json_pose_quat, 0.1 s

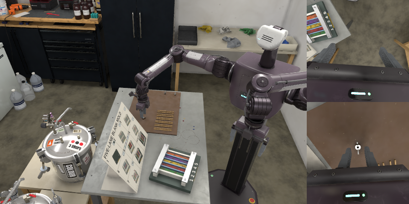R 352 -603 51, 0 0 -100, -95 -31 0, 32. L 511 123 404, 0 0 -100, 0 100 0, 110. Base. Camera 1259 276 1162, -59 -51 -62, -65 76 -1
{"right": {"position": [0.352, -0.603, 0.051], "rotation": [0.000, 0.808, -0.589, 0.000], "gripper": 0.032}, "left": {"position": [0.511, 0.123, 0.404], "rotation": [0.001, 0.000, -1.000, -0.001], "gripper": 0.110}, "base": [0.000, 0.000, 0.000]}

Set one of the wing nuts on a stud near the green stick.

{"right": {"position": [0.352, -0.602, 0.031]}, "left": {"position": [0.511, 0.122, 0.404], "rotation": [0.000, 0.000, -1.000, 0.000]}}
